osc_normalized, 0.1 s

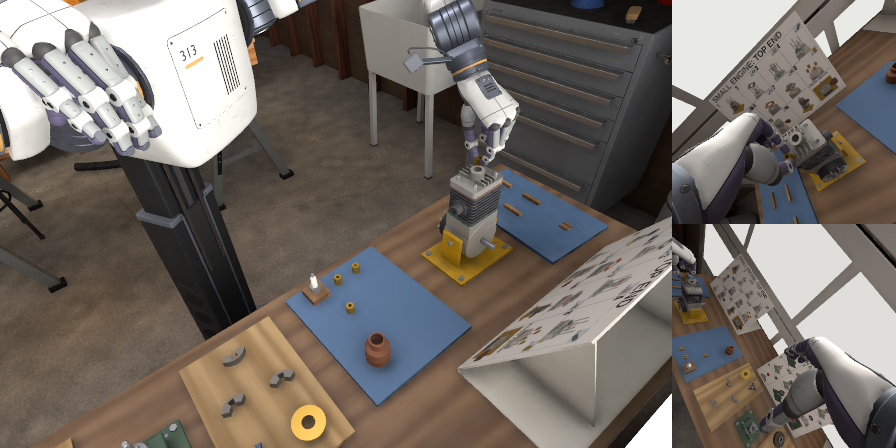R 292 -344 494, 0 0 -100, 100 0 0, 96, tips 15 -12 123, 21 106 124, 4 106 125, -13 107 122, -28 104 102. L 583 106 219, -1 1 -100, -83 56 1, 1, tips 15 -35 124, 16 -59 125, 6 -44 66, -10 -40 58, -21 -40 53. Base. Camera 659 -577 668, -37 65 -67, 91 41 -10

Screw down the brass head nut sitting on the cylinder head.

[0.000, 0.000, 0.000, 0.000, 0.000, 0.000, -1.00, 0.000, 0.000, 0.000, 0.000, 0.000, 0.000, 0.000, 0.000, 0.000, 0.000, 0.000, 0.000, 0.000, 0.000, 0.000, 0.000, -0.001, 0.003, -0.009, -0.005, -0.189, 1.00, 0.000, 0.000, 0.000, 0.000, 0.000, 0.000, 0.000, 0.000, -0.009, 0.000, -0.002, -0.007, 0.000, 0.000, 0.000, 0.000, 0.000, 0.000]
